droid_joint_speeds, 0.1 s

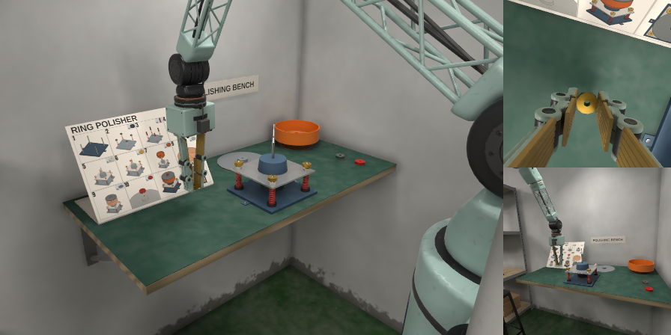R joints 1 53 96 1 32 -10, 860 -12 100, 0 1 -100, 13 -99 -1, 28. Torso joints 227. Base. Camera -85 608 625, 68 -62 -39, -67 -74 1

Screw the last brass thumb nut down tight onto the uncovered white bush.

[0.22, -0.06, -0.07, 0.07, 0.17, -0.93, 0.91, 0.000, 0.000, 0.000, 0.00]
